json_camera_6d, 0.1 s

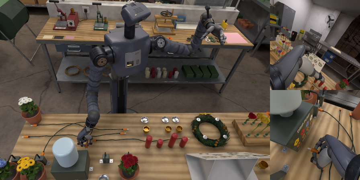R -307 358 1127, 21 90 37, -98 19 10, 3, tips 18 33 107, 18 58 109, 6 46 62, -10 44 56, -23 42 51. L 461 -301 1060, -48 82 -30, -81 -30 50, 96, tips 15 12 123, 21 -106 124, 4 -106 125, -13 -107 122, -28 -104 102. Base. Camera 1114, 7 -70 -71
{"right": {"position": [-0.307, 0.358, 1.127], "rotation": [-0.024, 0.387, -0.922, -0.976, 0.189, 0.105], "gripper": 0.003, "thumb": [0.018, 0.033, 0.107], "index": [0.018, 0.058, 0.109], "middle": [0.006, 0.046, 0.062], "ring": [-0.010, 0.044, 0.056], "little": [-0.023, 0.042, 0.051]}, "left": {"position": [0.461, -0.301, 1.060], "rotation": [-0.320, -0.485, -0.814, -0.814, -0.299, 0.498], "gripper": 0.096, "thumb": [0.015, 0.012, 0.123], "index": [0.021, -0.106, 0.124], "middle": [0.004, -0.106, 0.125], "ring": [-0.013, -0.107, 0.122], "little": [-0.028, -0.104, 0.102]}, "base": [0.000, 0.000, 0.000]}

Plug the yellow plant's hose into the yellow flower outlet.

{"right": {"position": [-0.307, 0.368, 1.119], "rotation": [-0.009, 0.412, -0.911, -0.975, 0.197, 0.099], "gripper": 0.000, "thumb": [0.019, 0.046, 0.099], "index": [0.021, 0.043, 0.099], "middle": [0.006, 0.046, 0.062], "ring": [-0.010, 0.043, 0.055], "little": [-0.022, 0.042, 0.050]}, "left": {"position": [0.462, -0.300, 1.060], "rotation": [-0.320, -0.485, -0.814, -0.814, -0.299, 0.498], "gripper": 0.096, "thumb": [0.015, 0.012, 0.123], "index": [0.021, -0.106, 0.124], "middle": [0.004, -0.106, 0.125], "ring": [-0.013, -0.107, 0.122], "little": [-0.028, -0.104, 0.102]}, "base": [0.000, 0.000, 0.001]}
